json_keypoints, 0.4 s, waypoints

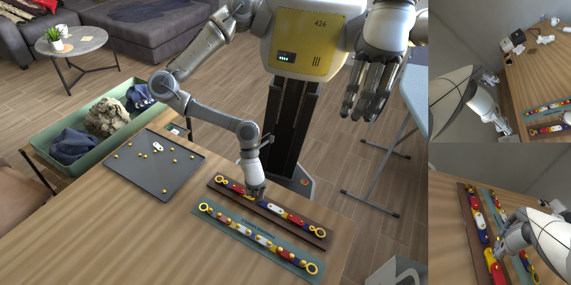R 507 -23 71, 0 0 -100, 86 51 0, 2, tips 18 40 122, 19 67 123, 7 49 68, -11 47 61. L 581 129 582, 0 0 -100, -100 0 0, 104, tips 9 10 133, 25 -112 135, 6 -113 135, -11 -113 131. Base. Camera 1056 45 863, -66 -27 -71, -37 93 -1
{"right": {"points": [507.2, -23.3, 191.1, 497.7, -28.7, 71.0, 516.7, -17.3, 71.1], "thumb": [17.8, 39.5, 122.3], "index": [18.5, 67.0, 123.2], "middle": [6.9, 48.7, 67.5], "ring": [-11.0, 47.0, 60.6]}, "left": {"points": [581.1, 128.5, 702.1, 519.0, 128.7, 582.3, 642.7, 128.7, 582.0], "thumb": [8.8, 10.0, 133.1], "index": [24.9, -112.4, 134.9], "middle": [6.5, -112.6, 135.3], "ring": [-11.3, -113.2, 131.3]}, "base": [0.0, 0.0, 0.000]}

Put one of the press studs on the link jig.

{"right": {"points": [536.2, 141.3, 189.7, 528.1, 136.8, 69.6, 545.6, 146.6, 69.8], "thumb": [18.0, 44.7, 120.4], "index": [19.5, 61.1, 121.0], "middle": [6.9, 48.0, 68.2]}, "left": {"points": [580.8, 130.2, 701.8, 518.7, 130.1, 581.9, 642.4, 130.1, 581.7]}}
